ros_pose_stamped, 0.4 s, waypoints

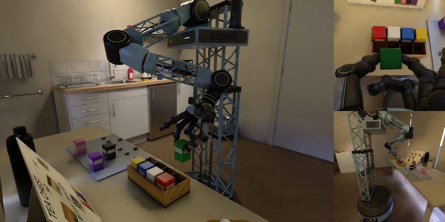R 332 433 172, 63 13 -76, 28 -96 7, 43, tips 0 -31 176, 30 115 165, 0 34 180, -30 -26 119. Base. Camera 648 1061 481, -35 -90 -25, -93 37 -2
pose: {position: {x: 0.3317, y: 0.4332, z: 0.1724}, orientation: {x: -0.928, y: -0.147, z: -0.343, w: 0.017}}
gripper: {position: 0.0425}
thumb: {thumb_x: 0.0000, thumb_y: -0.0314, thumb_z: 0.1762}
index: {index_x: 0.0303, index_y: 0.1153, index_z: 0.1645}
middle: {middle_x: 0.0000, middle_y: 0.0344, middle_z: 0.1796}
ring: {ring_x: -0.0303, ring_y: -0.0255, ring_z: 0.1189}
base: {forward: 0.0000, left: 0.0000, turn_left: 0.000}

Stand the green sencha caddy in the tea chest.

pose: {position: {x: 0.3157, y: 0.4592, z: 0.1633}, orientation: {x: -0.928, y: -0.148, z: -0.341, w: 0.019}}
gripper: {position: 0.0276}
thumb: {thumb_x: 0.0000, thumb_y: -0.0208, thumb_z: 0.1731}
index: {index_x: 0.0303, index_y: 0.1160, index_z: 0.1640}
middle: {middle_x: 0.0000, middle_y: 0.0189, middle_z: 0.1760}
ring: {ring_x: -0.0303, ring_y: -0.0252, ring_z: 0.1191}
base: {forward: 0.0002, left: 0.0000, turn_left: 0.000}
